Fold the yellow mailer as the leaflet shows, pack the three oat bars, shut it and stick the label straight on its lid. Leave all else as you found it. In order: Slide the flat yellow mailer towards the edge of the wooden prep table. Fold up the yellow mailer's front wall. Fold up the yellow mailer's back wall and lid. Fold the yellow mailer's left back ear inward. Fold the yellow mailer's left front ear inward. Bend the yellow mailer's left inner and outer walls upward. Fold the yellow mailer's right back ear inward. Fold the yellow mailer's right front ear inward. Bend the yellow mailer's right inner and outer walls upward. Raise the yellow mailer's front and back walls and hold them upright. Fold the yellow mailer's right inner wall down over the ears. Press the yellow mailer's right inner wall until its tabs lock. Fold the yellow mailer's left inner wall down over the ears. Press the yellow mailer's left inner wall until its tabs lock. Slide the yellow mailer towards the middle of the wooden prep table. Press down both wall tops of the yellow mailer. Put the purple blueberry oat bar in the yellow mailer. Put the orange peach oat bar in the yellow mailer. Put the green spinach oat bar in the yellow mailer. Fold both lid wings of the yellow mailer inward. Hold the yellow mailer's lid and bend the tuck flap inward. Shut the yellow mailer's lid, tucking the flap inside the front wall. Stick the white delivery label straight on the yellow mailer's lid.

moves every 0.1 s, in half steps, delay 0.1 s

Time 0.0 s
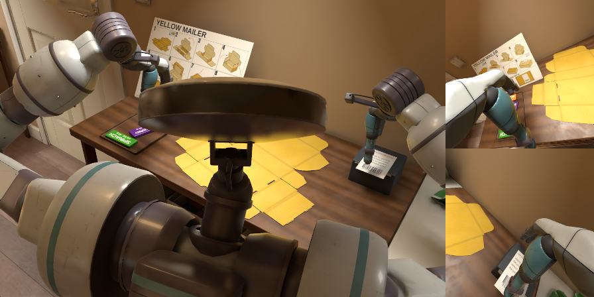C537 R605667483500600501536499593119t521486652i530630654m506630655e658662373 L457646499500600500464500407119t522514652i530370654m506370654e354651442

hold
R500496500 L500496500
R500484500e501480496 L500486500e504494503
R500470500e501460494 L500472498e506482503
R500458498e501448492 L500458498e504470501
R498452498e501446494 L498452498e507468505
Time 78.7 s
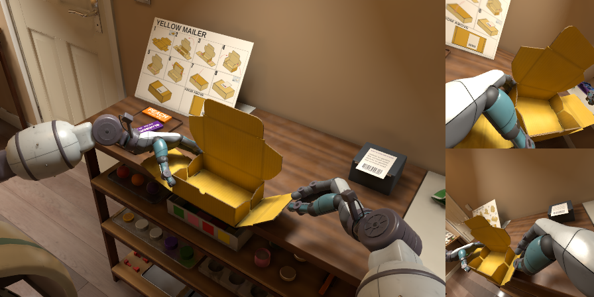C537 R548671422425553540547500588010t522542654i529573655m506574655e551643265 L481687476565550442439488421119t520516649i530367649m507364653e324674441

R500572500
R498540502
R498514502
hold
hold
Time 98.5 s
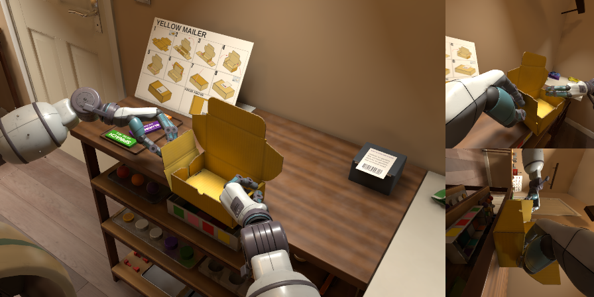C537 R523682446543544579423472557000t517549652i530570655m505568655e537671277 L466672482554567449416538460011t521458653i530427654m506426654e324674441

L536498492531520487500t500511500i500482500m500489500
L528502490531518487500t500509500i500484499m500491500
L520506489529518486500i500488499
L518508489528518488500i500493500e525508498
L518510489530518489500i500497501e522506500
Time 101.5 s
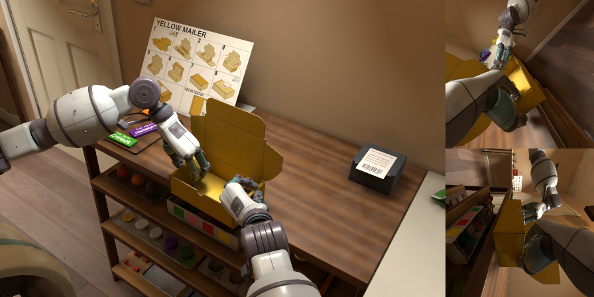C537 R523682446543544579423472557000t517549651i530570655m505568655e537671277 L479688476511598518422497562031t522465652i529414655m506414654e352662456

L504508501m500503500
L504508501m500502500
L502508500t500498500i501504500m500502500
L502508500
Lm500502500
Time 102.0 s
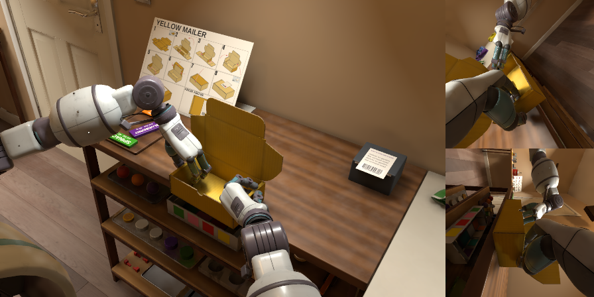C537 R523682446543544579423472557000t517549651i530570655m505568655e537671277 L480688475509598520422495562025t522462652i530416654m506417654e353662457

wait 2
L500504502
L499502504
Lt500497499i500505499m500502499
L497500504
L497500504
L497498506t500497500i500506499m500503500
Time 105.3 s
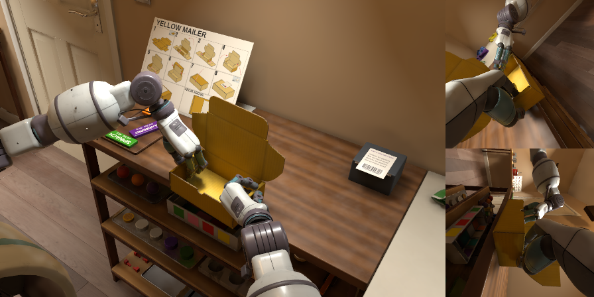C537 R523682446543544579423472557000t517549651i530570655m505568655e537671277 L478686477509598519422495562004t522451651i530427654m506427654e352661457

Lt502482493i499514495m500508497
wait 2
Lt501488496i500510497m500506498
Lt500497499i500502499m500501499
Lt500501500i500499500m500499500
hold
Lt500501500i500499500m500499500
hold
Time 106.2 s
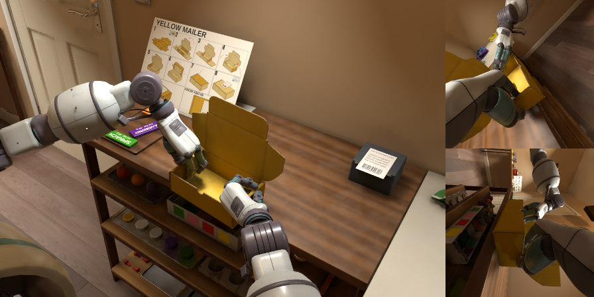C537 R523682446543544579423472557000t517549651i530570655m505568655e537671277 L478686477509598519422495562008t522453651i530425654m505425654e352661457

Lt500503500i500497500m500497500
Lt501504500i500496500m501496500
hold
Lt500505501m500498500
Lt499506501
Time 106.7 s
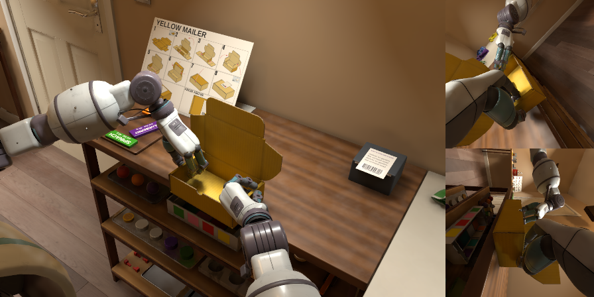C537 R523682446543544579423472557000t517549651i530570655m505568655e537671277 L478686477509598519422495562017t522458651i530420654m506420654e352661457

Lt499506501m500499500
L502502500502500498500t499506501i500498500m500498500
L502498502508500491500
L500496502511498482500
L500494502517496470500
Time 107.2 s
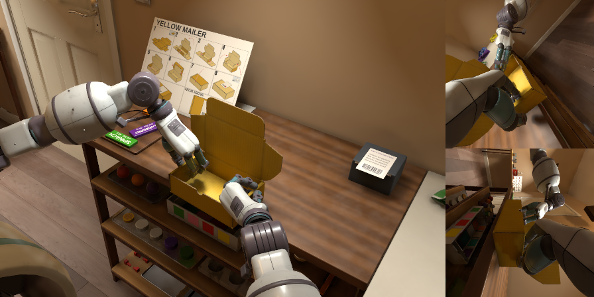C537 R523682446542544579423472557000t517549651i530570655m505568655e537671277 L478685477515596524421497562026t521465653i530418654m506418654e349662456

L500494502522496463500
L500494502527496458500
L500494502527496456500
Rt506523491i499481492 L500494502527494456500
L500496500527494456500
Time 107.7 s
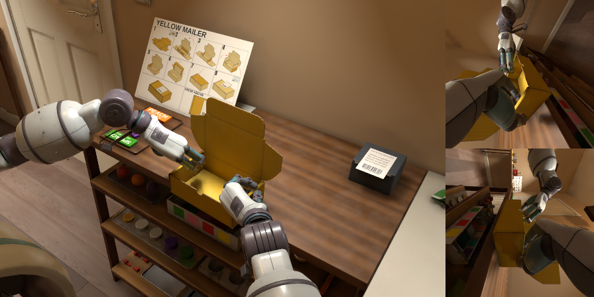C537 R523682446542544579423472557000t517549651i530570655m505568655e537670277 L480682478546576545420513559027t521465653i530418654m506418654e331672446

L498500500527496458500
L498500502524496461500t500498500i500501500m500502500
L500502502519496469500t500495500i500504500m500504500
L502504500514496478500m500504500
L502504502510498485500t500496500i500504500m500505500
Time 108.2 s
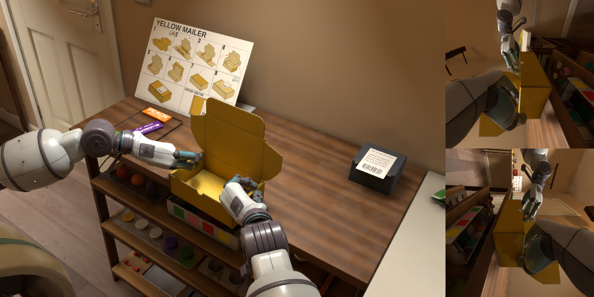C537 R523682446543544579423472557000t517549651i530570655m505568655e537671277 L480680479564549559424526560020t521462653i530421654m506422654e320679434

L502504502t500497500i500504500m500505500
L502506502503500496500t500497500i500504500m500505500
L502504500t500497500i500504500m500505500
Lt500497500i500504500m500505500
Lt500497500i500504500m500505500
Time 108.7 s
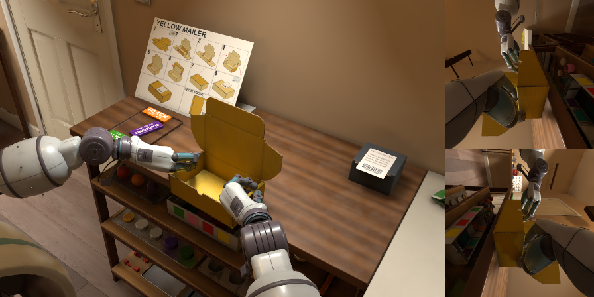C537 R523682446543544579423472557000t517549651i530570655m505568655e537671277 L480680479566545561425528560009t521457653i530427654m506429654e319680433

Lt500496500i500504500m500505500
Lt500496500i500499500m500505500
Lt500496500i500499500
Lt500494498i500506498m500501499
Lt502485494i500513496m500503497
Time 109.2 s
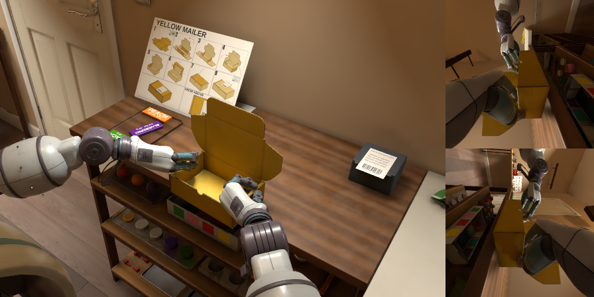C537 R523682446543544579423472557000t517549651i530570655m505568655e537671277 L480680479566545561425528560002t521454653i530427655m506435654e319680433

L502504500t502484494i500514496
L502506502t501490496i500509497m500502499
L502508502t501490497i499510497
L502512502t502488496i499511496
L502516502t503485495i499513496m500502500
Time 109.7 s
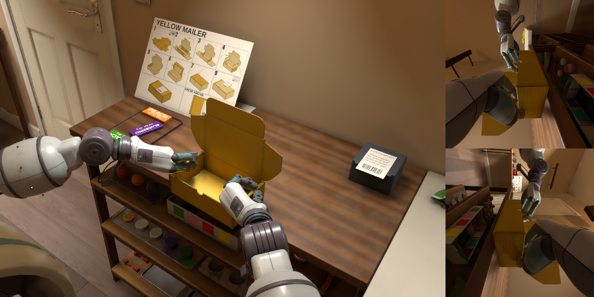C537 R523682446543544579423472557000t517549651i530570655m505568655e537671277 L480681479566545561425528560000t521452652i530429655m506438652e318680433

L500520502t504482494i499515494m500502499
L500526502t504480492i499517493m501503498
L502530502t505479492i499520492m501504498
R504514501 L502534502t505478491i500520492
L499540504
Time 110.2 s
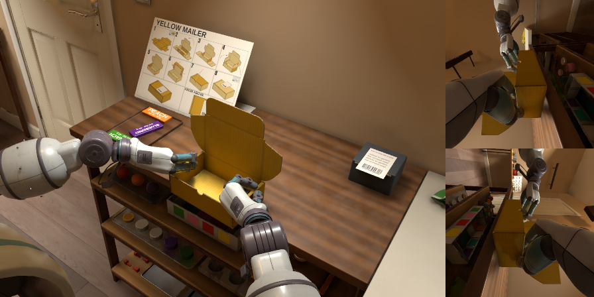C537 R523682446543544579423472557000t517549651i530570655m505568655e537671278 L480681479566543561426529560000t520450652i529428655m506438652e318679433

L499546504
L499550504
L502554502
L502554502
hold
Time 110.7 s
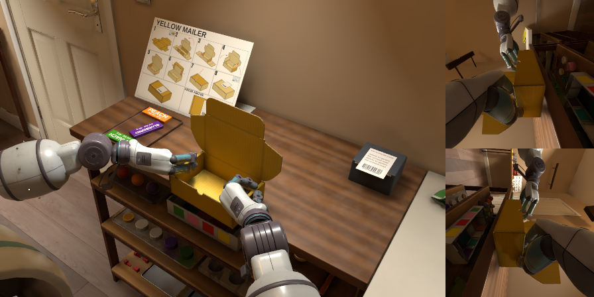C537 R523682446543544579423472557000t516549651i530570655m505568655e537671278 L479682479567541562426529561000t519448651i531427655m506437652e317679432

hold
R504512501 L502542502
R504510501 L502532502
R504508501 L503522505
R506506503 L505514507
R514506514 L512510516
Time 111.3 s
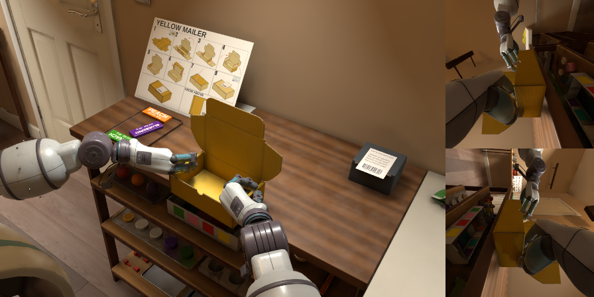C537 R523682446543544579423472557000t517549651i530570655m505568655e537671278 L479681479567543561426529560000t519448651i531427655m506438652e317679433

R524506526 L520506528
R532506538 L530506539
R536506542 L535508544
R537506545 L535508544e543496521
R537506545 L533508544e543498519
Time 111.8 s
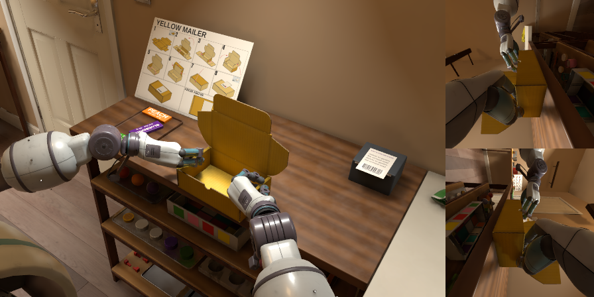C537 R530682454543545579423472558000t517549651i530570655m505568655e542666286 L486681487566544561425528560000t520448651i531427655m507441651e326678438

R537506545 L533508546
R536506540t505518494i499485495m501493497 L531508544t503485494i498516494
R527506531t501506498i500495498m501497499 L525508532t501495498i499505498m499500500
R519506519t500499500i500501500m500501500 L515506521t500501500i501500500m500499500
R509506509 L506506511i501500500m500498500
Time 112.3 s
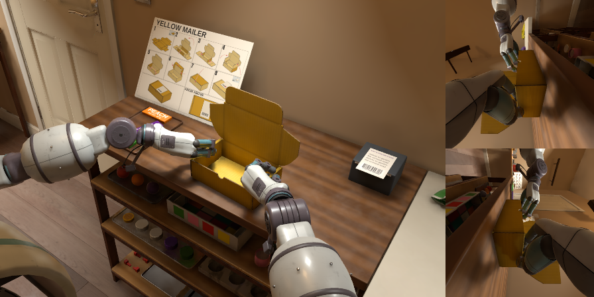C537 R537682463543545579423472558001t517548652i530571655m505568655e547660294 L493681497566545561425528560000t519449651i531426655m506441651e334676443

Rt500499500m500501500 L501504504t500501500i501500500
R502500502t500499500i500500499m500501500 L500500502t500501500i500500499m500498500
R502494500t500497500i500502499m500504500 L502494500t500503500i500498499m500496501
R502476500t502492500i500507499m500510499 L502476500500500502500t500508501i499495499m500491501
R500460500496500501500t503489501i500510499m500512500 L500460500497500504500t500513502i499492499m500484503
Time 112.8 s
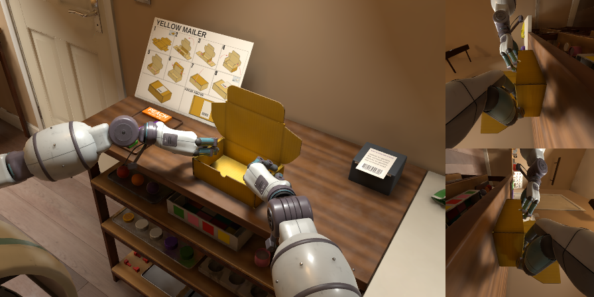C537 R538681464543545578423472558007t517545652i530574655m505572655e547659294 L494681498566545561425528560001t521451651i532423655m506438651e335676444

R499460496487498504500t504491501i500507500m501508500 L496460499492502511500i498495500m500485503
R499470494479498507500i500503500 L494474501487504520500t501507501i499499500m500489502
R501482492470496509500 L493484503483504528500i499502500
R501492494466496513500i500499500 L495492503481504531500t500502500
R503492494464496512500 L495494503479504531500
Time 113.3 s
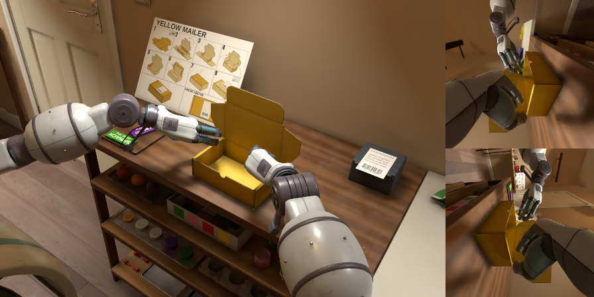C537 R538673462539560570423479561025t521535653i530582654m506581655e553648299 L492673497558561554423521560024t521463653i530418655m506420654e339667452

R501494494464496512500 L495494503478506533500t500501500i500501500
R501492494464496512500 L496492501478506533500m499499501
R503492494464496512500 L497492504478504533500
R503494496464496512500 L497494504479504531500
R503496496464498512500 L499494504479504531500
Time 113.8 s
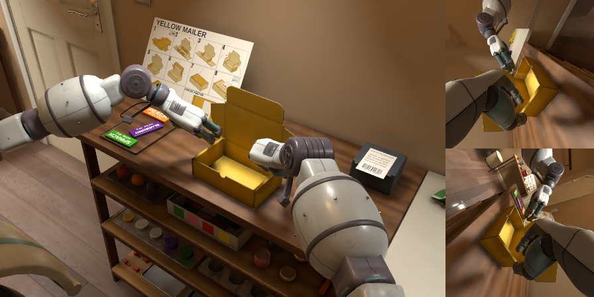C537 R538672460528583547423490563025t521535653i530581654m506581655e556638310 L490672498539584538421509560025t521464653i530419655m505419655e350656461

R502494498464498512500 L499494504479504531500
R504492499466498513500 L501494506481504529500
R502496500478498509500 L501496504489504518500
L500500500
R498502500498500500500t501500501 L498500498500500502500
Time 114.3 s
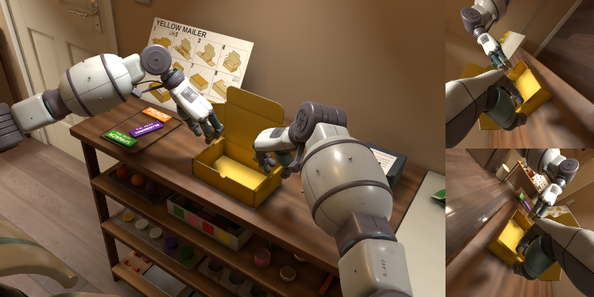C537 R538672458519595525422499563025t521535653i530581654m506581655e556634321 L489672498520595524422500563025t521464653i530420655m505419655e361648465

hold
R500502500 L500502500
R500516500 L500516500
R500528498 L498526498
R500530498 L498528498
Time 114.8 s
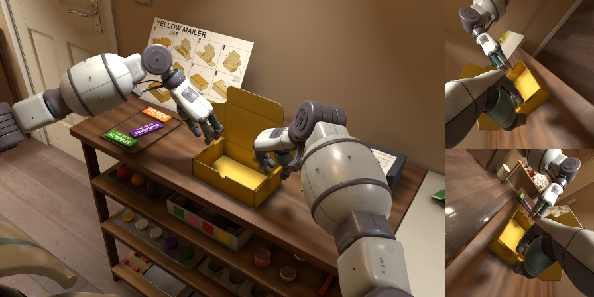C537 R538674458519595524422500563025t522535654i530581654m506581655e555635321 L489673498519595524422500563025t521464653i530419655m505419655e361649464

R500524500 L498524500
R500524500 L498532500
R502532500 L500538502
R504534501 L499542504i501498501
R504536501i501501501 L499542506i502497502
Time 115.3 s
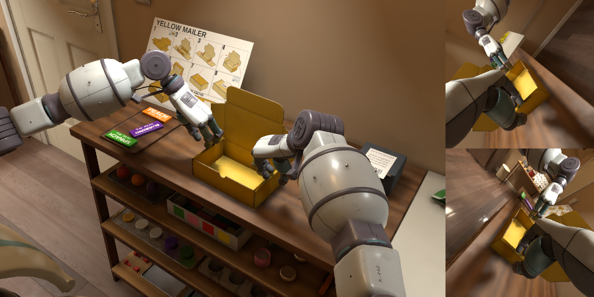C537 R537676458519595526422498563024t522535654i529579654m506581655e555637320 L489675497522595524422502563023t521464653i529422653m505419655e360651463

L499542508i502496502
Ri502502502 Li502495502
R508528501 L499534508i502494503
R508518501 L499522508i503493503
R506496501i502503502 L498498510
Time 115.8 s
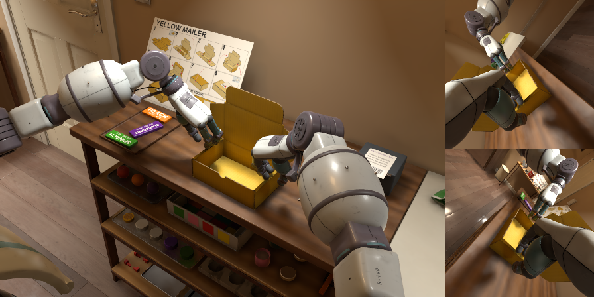C537 R537676458518595526422497563024t522535654i529579654m506581655e555637320 L489675496522595523422503563024t521464653i529422654m505419655e360651463

R507470495496502497500t500499500i502505502m500501500 L492476511t500502500i503492502m500499500
R510448477500508500500t500495500i502508501m500504500e516466474 L475460518t500506500i502490501m500495500
R512436453504514501500t500492500i500508499m500508500e521466447 L451452525t500509500i499493499m500492500
R514442427506520503500t500490500i499509499m500510500e519474418 L429466535500500502500t500511500i498494498m500490499
R520452414507524505500t500489500i498509499m500511500e519478398 L419484548497504504500i498496499m501492500
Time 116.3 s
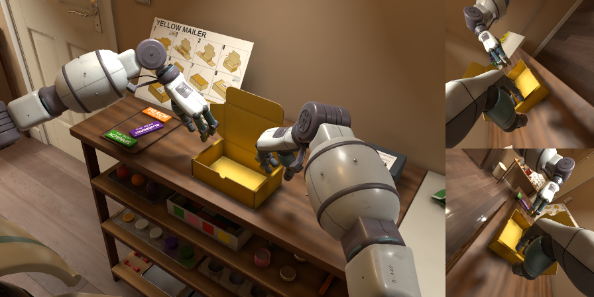C537 R540666451520595525427497568037t521530654i531588655m506587655e559631309 L482667501520595524422500563039t521471653i531410656m505413655e354646466

R526452413507528507500t500489500i499510500m500511500 L419500562493508507500t500505500
R526456413507530507500 L424516569488512512500m500498500e488472510
R528452413507530507500i500504500 L427520575488514514500
R526456417507526507500 L429522576485516516500
R517470444505518505500 L429524574485516518500
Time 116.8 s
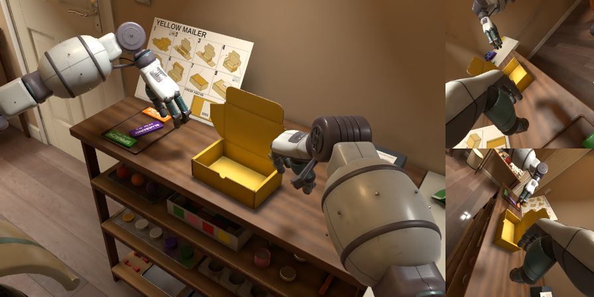C537 R546652427521594526448488585061t521518654i530599655m506599655e561623279 L460669519514598514429500570050t521477653i530407655m506407654e352639468

R508486473502510502500 L431524574485516518500
R505498493 L431528578487516518500
R502502500500500502500 L436528573487516516500
L458514544492510511500
L486502514
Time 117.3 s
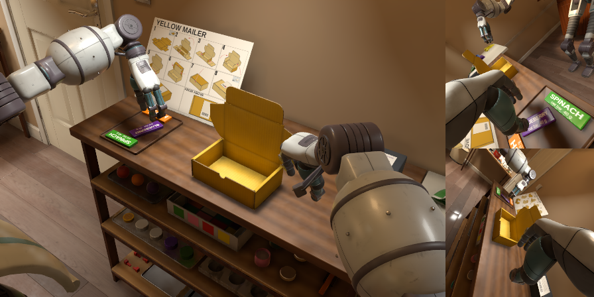C537 R548649422521594527454485588061t521517654i530599655m506599655e560621275 L442675537502600499440502580050t521477653i530407655m506407654e366629472

hold
hold
L500528500
L500552500
R500502502 L500556500
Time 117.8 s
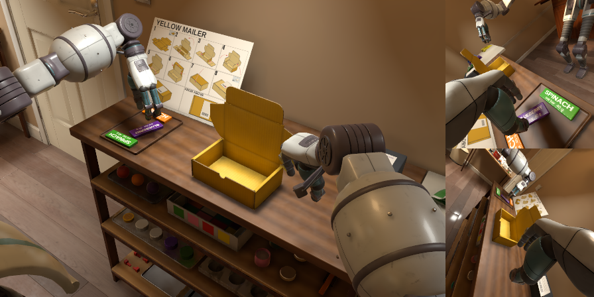C537 R548649421521594527454485588061t521517654i530599655m506599655e560621275 L441678538500600500440500580050t521477653i530407655m506407654e367630471

L500542500
L498536498
L500530498e502504500
L500518500
hold
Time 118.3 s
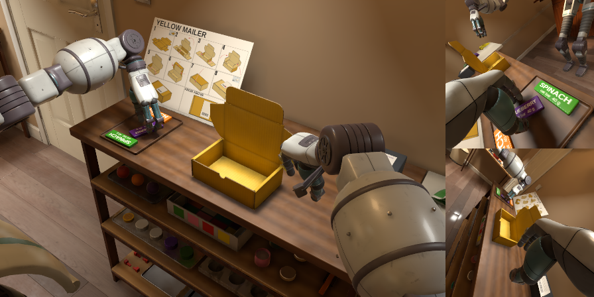C537 R548649422521594527454485588061t521517654i530599655m506599655e560621275 L441689537500600500440500580050t521477653i530407655m506407654e368633471

L500502500
hold
hold
L500504500
L500510500
L500514500
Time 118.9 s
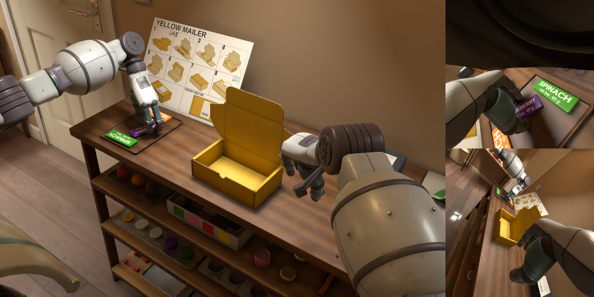C537 R548649422521594527454485588061t521517654i530599655m506599655e560621275 L441690538500600500440500580050t521477653i530407655m506407654e368633470

L500512500
L500500500
hold
hold
hold
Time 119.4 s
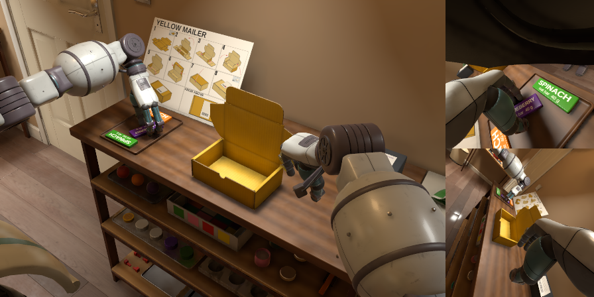C537 R548649422521594527454485588061t521517654i530599655m506599655e560621275 L441691538500600500440500580050t521477653i530407655m506407654e369633470

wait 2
Lt500499500i500501499
Lt500496500i500505500m500504500
Lt500495500i500505500m500505500
Lt500495500i500504500
Lt500496500i500506500m500505500
Lt500496500i500505500m500505500
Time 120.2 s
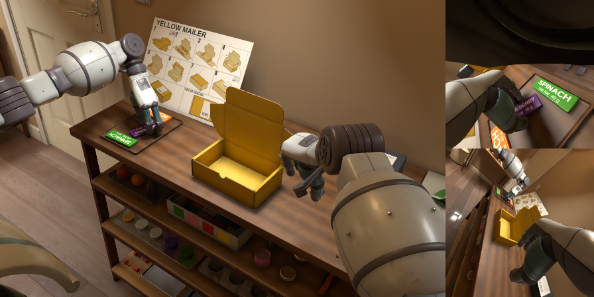C537 R548649422521594527454485588061t521517654i530599655m506599655e560621275 L441691538500600500440500580039t521472653i530412655m506412654e369633470

Lt500496500i500505500m500505500
Lt500499500i500501500m501500500
L500502500t501495499i500503499m500500499
L500504500t501491498i500505498m500501499
hold
Li500506499m500503500
hold
L500504500
Lm500503499
hold
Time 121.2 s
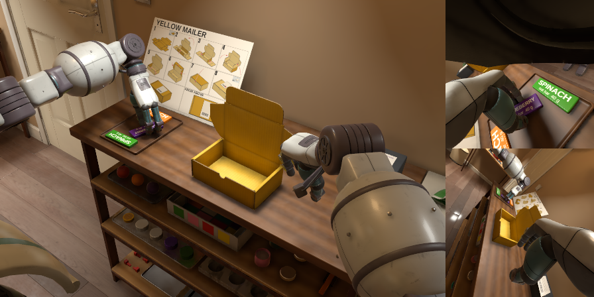C537 R548649421521594527454485588061t521517654i530599655m506599655e560621275 L441691537501600500440500580036t521471653i530415655m506414654e369633470

hold
L502478500
L504454499
L513430492
L524424480
L540428466500498500500
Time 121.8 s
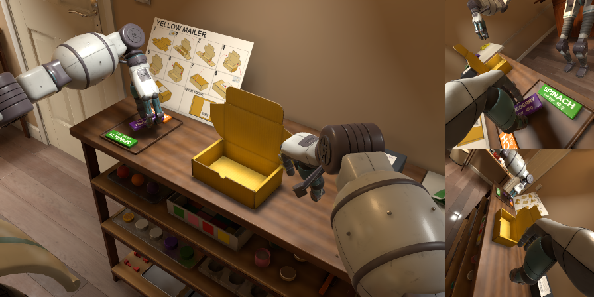C537 R548649422521594527454485588061t521517654i530599655m506599655e560621275 L444678535500600500440500580036t521471653i530415655m506415654e367630471

L554442454500494500500
L568466442500488498500e486514496
L576486433500484498500e485524492
L579498426501482496500e489532490
L581498424503480496500
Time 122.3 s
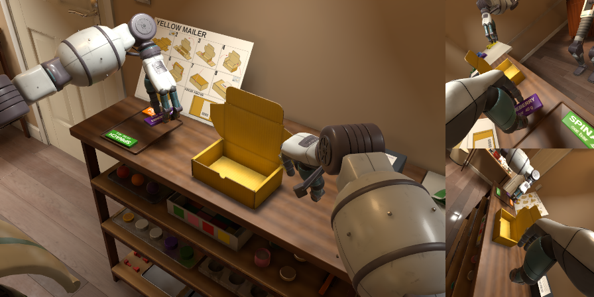C537 R548649422521594527454485588061t521517654i530599655m506599655e560621275 L462669519501600502432499573036t521471653i530415655m506415654e364635470

L581498424503482496500
L583500426501482494500
L584502429501484496500
L584504431501486496500
L588506431501490496500e538516490
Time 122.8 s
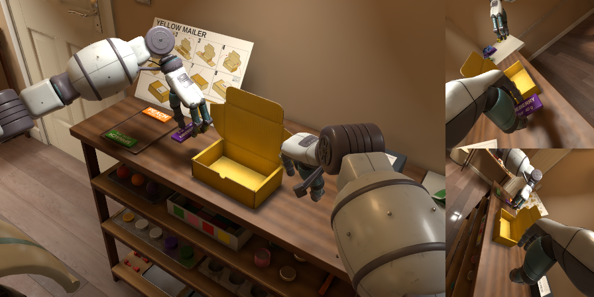C537 R548649422521594527454485588061t521517654i530599655m506599655e560621275 L484669500502600504421499561036t521471653i530415655m506415654e369642467

L587510435501492496500e544512491
L589510437500494498500
L589512437500494498500
L589510437502494498500
L583510440502494498500
